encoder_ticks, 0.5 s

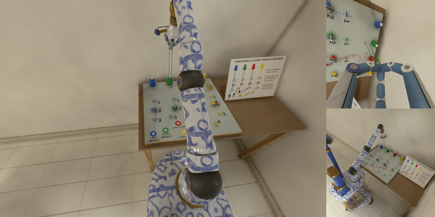R joints 1 51 14 9 -11 95 18, 710 17 1149, 42 4 -91, 88 -28 39, 0, tips 0 -6 135, 5 4 135, -6 4 135. Torso joints 438. Base. Head -6 51. Camera 15 142 1456, 62 -7 -78, -11 -99 0
2055,2624,2209,2156,1918,3132,2254,0,0,-6,135,5,4,135,-6,4,135,438,0,0,2048,1974,2633

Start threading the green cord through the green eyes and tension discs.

2055,2624,2209,2156,1918,3132,2254,0,0,1,130,-3,-2,129,2,-1,129,438,0,0,2048,1975,2633
